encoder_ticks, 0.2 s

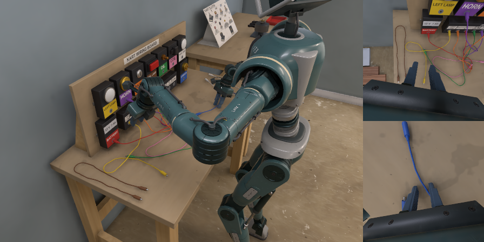R joints 5 57 -35 112 57 -61 -25, 362 -253 15, 18 30 -94, 86 -50 1, 26. L joints 48 87 -47 121 79 -64 20, 444 367 273, 48 -12 -87, -25 -97 0, 28. Torso joints 458. Base. Camera -105 1018 882, 39 -71 -59, -88 -48 -1
2107,2695,1649,3317,2692,1358,1762,26,2594,3040,1518,3421,2949,1318,2277,28,458,0,0,2048

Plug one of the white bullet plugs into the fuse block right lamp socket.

2106,2693,1645,3316,2691,1355,1763,30,2595,3040,1518,3422,2950,1317,2278,28,457,0,0,2048
